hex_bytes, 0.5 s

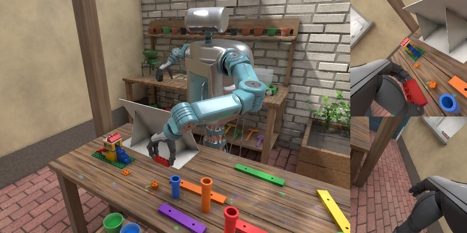R -93 436 1788, 0 100 1, -98 0 -18, 96, tips 15 -12 123, 21 106 124, 4 106 125. L -52 463 688, 0 100 0, 80 0 -60, 57, tips 15 -11 125, 24 -83 125, 6 -83 125. Base. Camera 654, -1 40 92, 100 2 0

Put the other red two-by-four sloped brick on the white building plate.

8008008008008008000008008008008008008008008008008008008008008008008EB800800800800800800800800800B943E955A
